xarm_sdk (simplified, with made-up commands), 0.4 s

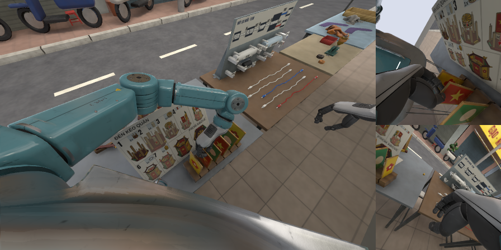R 520 -430 238, 3 -1 -100, 81 59 2, 21, tips 15 29 124, 24 65 125, 6 65 125. L 314 -3 170, -16 -16 -97, 78 -63 -2, 4, tips 16 -39 122, 23 -58 124, 6 -59 123. Base. Head 15 56. Camera 108 18 648, 54 15 -83, 26 -97 0
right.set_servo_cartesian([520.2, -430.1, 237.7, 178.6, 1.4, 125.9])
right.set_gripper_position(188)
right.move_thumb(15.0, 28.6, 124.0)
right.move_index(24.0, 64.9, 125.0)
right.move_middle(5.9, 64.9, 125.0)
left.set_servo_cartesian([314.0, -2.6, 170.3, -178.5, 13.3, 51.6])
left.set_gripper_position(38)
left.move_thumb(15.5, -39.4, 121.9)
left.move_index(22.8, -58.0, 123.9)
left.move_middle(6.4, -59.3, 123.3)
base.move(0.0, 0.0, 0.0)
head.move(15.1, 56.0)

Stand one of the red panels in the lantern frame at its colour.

right.set_servo_cartesian([520.1, -429.9, 237.8, 178.6, 1.4, 125.9])
right.set_gripper_position(195)
right.move_thumb(15.1, 28.6, 124.0)
right.move_middle(5.9, 64.9, 124.9)
left.set_servo_cartesian([313.9, -2.4, 159.1, -178.7, 13.2, 51.6])
left.set_gripper_position(98)
left.move_thumb(15.3, -32.2, 124.6)
left.move_index(23.4, -61.1, 125.6)
left.move_middle(6.2, -60.9, 125.7)
head.move(15.0, 56.0)
